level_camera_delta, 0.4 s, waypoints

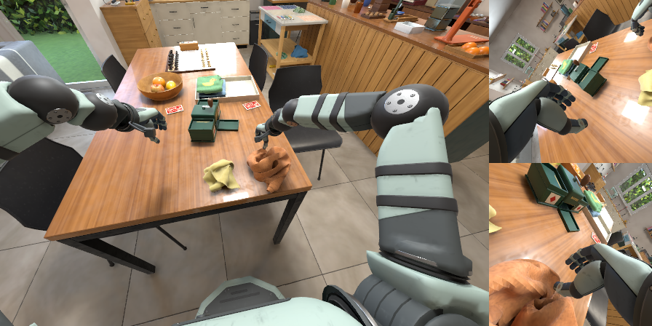R 71 498 523, 0 100 0, -37 0 93, 37, tips 12 14 104, 17 64 105, 3 64 105, -11 65 102. L -256 351 409, 2 99 16, -11 16 -98, 38, tips 12 -14 105, 17 -64 105, 4 -65 106, -10 -64 102. Base. Head -10 50. Camera 1312, 0 77 64, 100 0 0

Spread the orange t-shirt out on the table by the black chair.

R505520500500500500490t501507499i500494499m500496499r500496500 L500500500501500499499t500500500i500500500m500500500r500500500
